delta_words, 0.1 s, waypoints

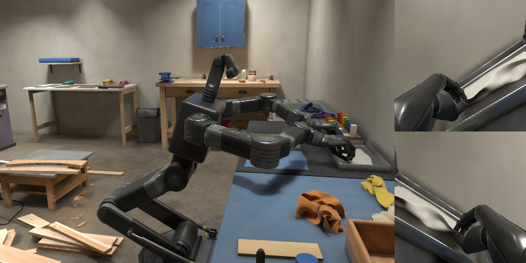R 596 428 1277, 55 83 -2, 82 -55 -17, 0, tips 16 42 122, 23 57 125, 5 57 125, -10 43 56, -22 41 51. L 638 428 1478, 52 84 -16, -82 54 17, 0, tips 17 -43 123, 24 -56 125, 6 -54 124, -10 -43 56, -22 -42 51. Base. Camera 459, 0 24 97, 100 2 0

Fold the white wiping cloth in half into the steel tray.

R right 0 open 17t499486501i500509500m501509500r500498508l501497506 L right 1 up 1 near 1 open 18t499515501i500490500m500488501r500503507l501502505 B500499500
